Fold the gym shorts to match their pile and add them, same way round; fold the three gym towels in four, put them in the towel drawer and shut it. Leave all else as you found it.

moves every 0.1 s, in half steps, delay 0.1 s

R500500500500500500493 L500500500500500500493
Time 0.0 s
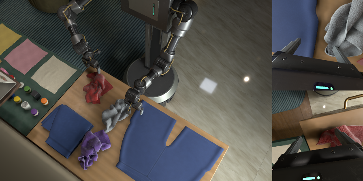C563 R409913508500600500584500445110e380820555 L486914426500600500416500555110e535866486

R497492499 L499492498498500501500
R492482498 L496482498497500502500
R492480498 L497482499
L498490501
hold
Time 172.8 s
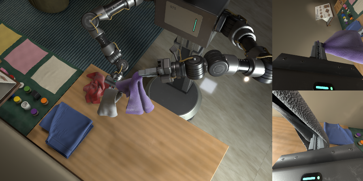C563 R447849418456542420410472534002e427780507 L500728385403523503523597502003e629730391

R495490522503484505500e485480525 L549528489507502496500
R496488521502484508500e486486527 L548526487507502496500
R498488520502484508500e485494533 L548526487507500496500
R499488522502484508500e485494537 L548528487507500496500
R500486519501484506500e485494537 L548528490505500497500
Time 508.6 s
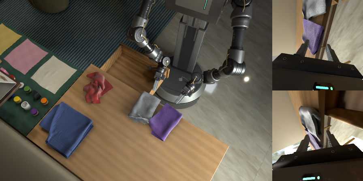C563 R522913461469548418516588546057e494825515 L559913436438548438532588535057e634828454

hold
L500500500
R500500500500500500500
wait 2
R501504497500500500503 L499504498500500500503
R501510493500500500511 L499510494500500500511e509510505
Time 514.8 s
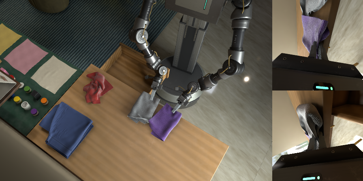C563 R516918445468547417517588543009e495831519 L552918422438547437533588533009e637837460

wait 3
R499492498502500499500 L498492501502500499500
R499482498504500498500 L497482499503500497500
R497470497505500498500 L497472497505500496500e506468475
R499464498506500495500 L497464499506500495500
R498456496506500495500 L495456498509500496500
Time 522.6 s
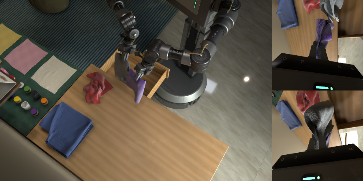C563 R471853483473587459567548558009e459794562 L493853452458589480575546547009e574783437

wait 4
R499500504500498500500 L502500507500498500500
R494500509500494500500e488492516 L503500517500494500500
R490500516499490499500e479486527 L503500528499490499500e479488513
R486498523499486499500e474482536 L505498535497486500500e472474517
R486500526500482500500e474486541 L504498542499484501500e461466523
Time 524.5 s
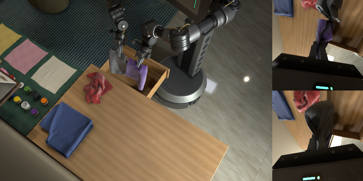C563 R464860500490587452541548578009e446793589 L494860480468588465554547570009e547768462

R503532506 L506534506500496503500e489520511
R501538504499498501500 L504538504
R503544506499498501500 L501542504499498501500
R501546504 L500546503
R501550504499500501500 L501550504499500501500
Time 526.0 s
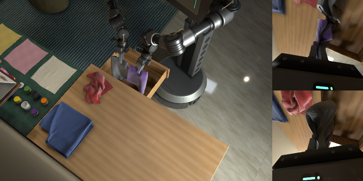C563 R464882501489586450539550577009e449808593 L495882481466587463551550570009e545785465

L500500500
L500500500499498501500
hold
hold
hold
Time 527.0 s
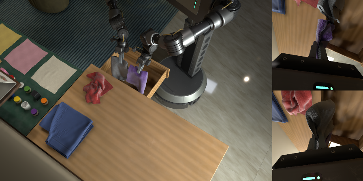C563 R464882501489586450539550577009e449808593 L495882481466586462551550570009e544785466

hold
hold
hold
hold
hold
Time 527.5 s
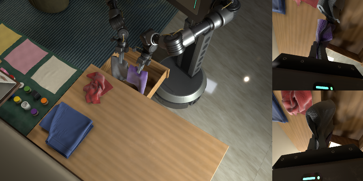C563 R464882501489586450539550577009e449808593 L495882481466586462551550570009e544785466

hold
hold
hold
R501508499e499504499 L500508500e503514497
R501524499e499520499 L500524500e503530497
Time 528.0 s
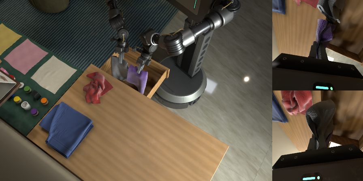C563 R464883501489586450539550577009e449809593 L495883481466586462551550570009e544786466

R500540500e500538500 L501540499e501542499
R500544500e501546501 L501546499e501546499
R500542500e500542500 L500542500e501542499
R500530500e499532499 L501530501e500532500
hold
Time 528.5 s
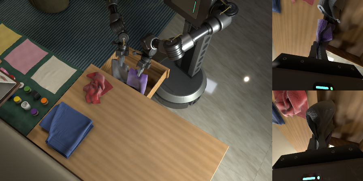C563 R464893501489586450539550577009e449819593 L495893481466586462551550570009e545797466

hold
hold
hold
hold
hold
hold
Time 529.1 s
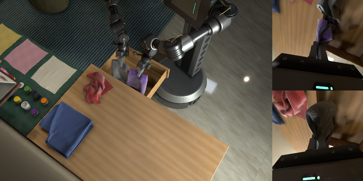C563 R464893501489586450539550577009e449819593 L495893481466586462551550570009e545797466

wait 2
R501500501
R504500507 L503500506503498500500
R507498513504500499500 L506500514506498497500
R512498522508500497500 L510498524508500494500
R516498529511498494500 L513498529510500493500
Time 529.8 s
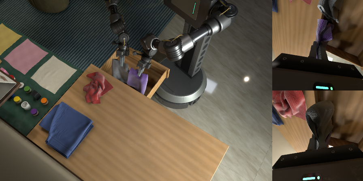C563 R466893504490587452540548578009e448819593 L496893484468588465552547571009e545797466

R519500535513498493500 L516498535513498493500
R520498536514498491500 L518500539514498491500
R520498539515498493500 L519500541514500491500
R520500539515500493500 L519500541514500491500
R520500539514500491500 L519500541517500491500
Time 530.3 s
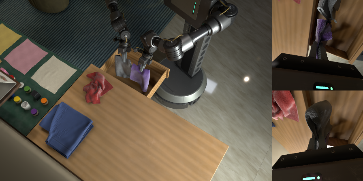C563 R471893513496592462543536583009e447816594 L501893494475593475555535576009e544797466

R520500539515500490500 L519500541515498490500
R520500539515498490500 L519500541515498490500
R520502539515498493500 L518500542514500491500e497496503
R520502539514500491500 L519500538514500491500e500500500
R522500538514500491500 L518500539514500491500e500502500
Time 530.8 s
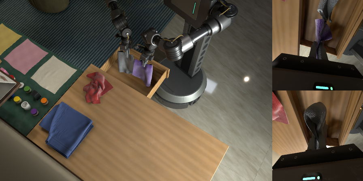C563 R476893523504596473545523587009e447815595 L505893504482597487557521580009e544798466

R520500539514500491500 L520500539514500491500
R520500539514500491500e496488501 L519500541514500491500
R520500539514500491500e494480500 L519500541514500491500
R519500538514500491500e494476497 L519500541514500491500
R519500535513500493500e494480500 L518500536514500491500
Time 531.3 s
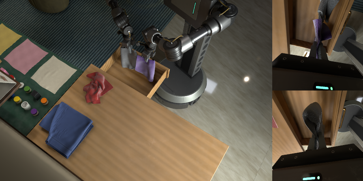C563 R482894534511598485546509588009e446811596 L511893515490599499558506581009e544800467

R519500532513500493500 L516500532511500491500
R515498525510500493500 L513498524508500494500
R507500518507500496500 L510500518507500496500
R504500510506500497500 L504500510
hold
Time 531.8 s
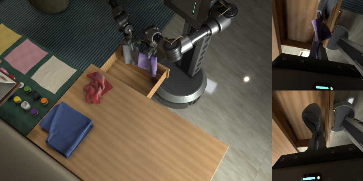C563 R484893539515598491546502589009e445810597 L513893520494600505558500582009e544802467

hold
R500500500501500499500
hold
hold
hold
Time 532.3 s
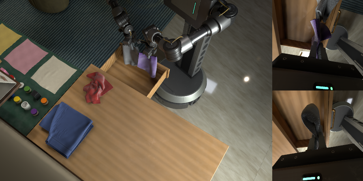C563 R484893539515598491546501589009e445810596 L513893520494600505558500582009e544802468

hold
hold
hold
hold
hold
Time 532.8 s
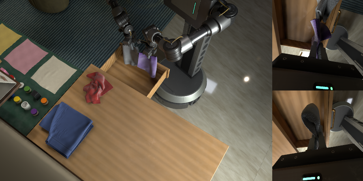C563 R484893539515598491546501589009e445810597 L513893520494600505558500582009e544801468

hold
hold
hold
hold
hold
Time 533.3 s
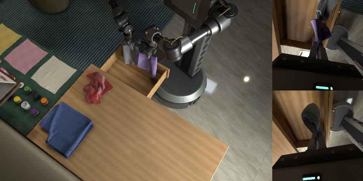C563 R484893539515598491546501589009e445810597 L513893520494600505558500582009e544802468

hold
hold
hold
hold
hold
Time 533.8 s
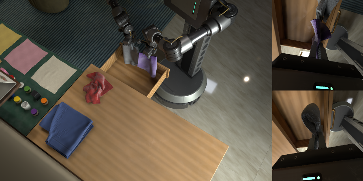C563 R484893539515598491546501589009e445810597 L513893520494600505558500582009e544802468

hold
hold
hold
hold
R501506501501500499500 L501508501501500499500
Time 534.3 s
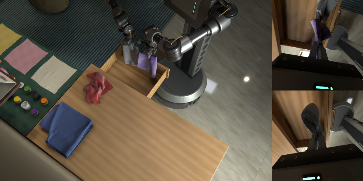C563 R484893539515598491546501589009e445810597 L513893520494600505558500582009e544802468

R500516500503500497500 L503516500503500497500
R499524499504500496500 L501524499504500496500
R497528494506500494500 L498528493506502497500
R494526489 L494528489
R491522483504500499500 L491522483504500499500
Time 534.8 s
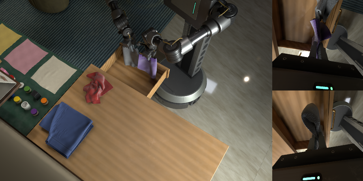C563 R483899538518598493546498589009e446813595 L513899519496600507559497581009e545806467

R484516476504500499500 L485516475504500496500
R480514469504500499500 L481514468
R477512464504500499500 L477512464504500499500
R475512462504500499500 L475512462
R477514464 L477514464
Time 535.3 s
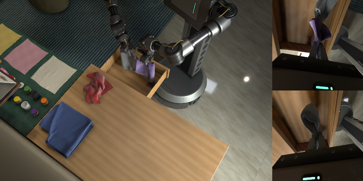C563 R477904529520598496546494588009e449815587 L507904510497599510558494581009e547808465

R480516466 L480516466
R480518469499502501500 L481518468
R480518469 L480520469499500501500
R480520469499500501500 L480520469
R483520469 L480520469497500500500e493500510
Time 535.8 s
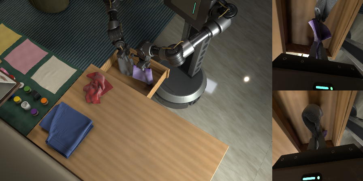C563 R472908522519598495547496588009e452816580 L502908502497600509559495581009e548810465

R481522471499500501500 L483522469497500500500
R483524472496500501500 L481522471497500503500
R483526472494500503500 L483524472496500504500
R483526472492500506500 L483526472492500506500
R481528471490500507500 L483528472492500506500
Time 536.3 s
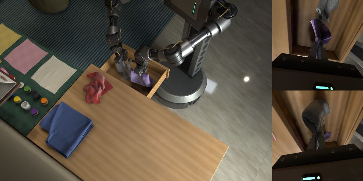C563 R467916513516598490547502588009e456820575 L496916494493600504559501581009e547813467

R481528473490500507500 L481528473492500506500
R483530475492500506500 L484530473490500507500
R484532476490500507500 L484532476490500507500
R485532475486500509500 L485532478487500507500
R484532476485502510500 L485532478485500510500
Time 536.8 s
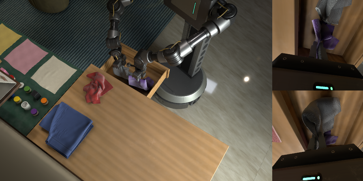C563 R463923507511598483546511588009e459825573 L492923488489599496558510581009e546818471

R485534478483502512500 L485534478483500512500
R485534478482500513500e506524517 L485534478482500513500
R487536479479500513500e505526518 L487536479480500512500
R487536482479500513500 L487536482479500513500e509540520
R490538485479500513500 L488536483480500514500e514548517
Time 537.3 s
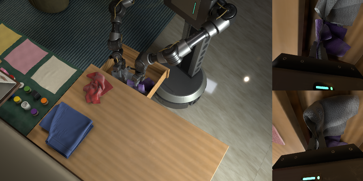C563 R459932502501595468545528585009e461832575 L489932482479596481557528578009e547826476

R490536485479500513500 L490536485480500514500e517548517
R490536485479500513500 L493536485479500513500e516548521
R493536487479500513500 L493536487479500513500e516550524
R494534489479500513500 L493534490480500514500e517546525
R494530492482500513500 L494530492482500513500e517542525
